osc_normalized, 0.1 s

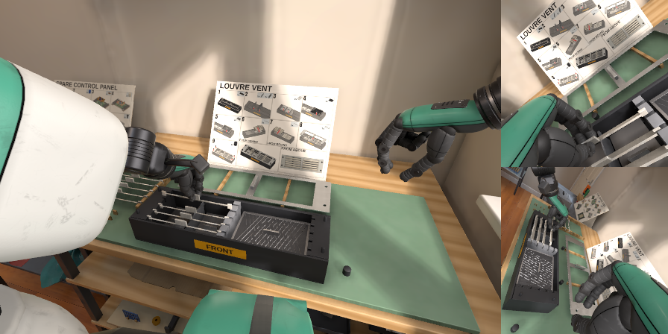R 426 -403 262, 11 15 -98, 54 82 19, 15, tips 15 32 124, 23 61 125, 6 62 125, -10 41 66, -21 39 60. L 501 -8 117, 12 -2 -99, -98 13 -12, 0, tips 15 -40 124, 24 -54 126, 6 -55 125, -10 -42 56, -22 -42 51. Base. Camera 24 -216 499, 84 12 -52, 14 -99 -1

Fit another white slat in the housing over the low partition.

[0.000, 0.000, 0.000, 0.000, 0.000, 0.000, 0.69, 0.000, 0.000, 0.000, 0.000, 0.000, 0.000, 0.000, 0.000, 0.000, 0.000, 0.000, 0.000, 0.000, 0.000, 0.000, -0.001, 0.002, -0.010, -0.009, -0.007, 0.004, 1.00, 0.000, 0.000, 0.000, 0.000, 0.000, 0.000, 0.000, 0.000, 0.000, 0.000, 0.000, 0.000, 0.000, 0.000, 0.000, 0.000, 0.000, 0.000]
